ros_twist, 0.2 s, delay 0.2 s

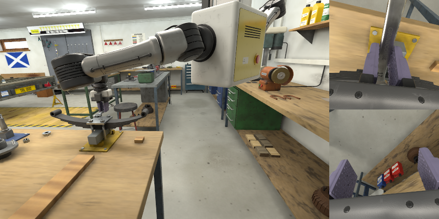R 275 -416 336, 0 0 -100, 0 -100 0, 94. L 496 365 128, -1 0 -100, -75 -66 0, 18. Base. Camera -347 710 383, 70 -65 -30, -69 -72 -4

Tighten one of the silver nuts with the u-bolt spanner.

right_twist: {linear: {x: 0.000, y: 0.000, z: 0.000}, angular: {x: 0.00, y: 0.00, z: 0.00}}
right_gripper: {position: 0.094}
left_twist: {linear: {x: -0.036, y: -0.023, z: 0.002}, angular: {x: 0.01, y: 0.01, z: -0.50}}
left_gripper: {position: 0.000}
cmd_vel: {linear: {x: 0.000, y: 0.000}, angular: {z: 0.00}}
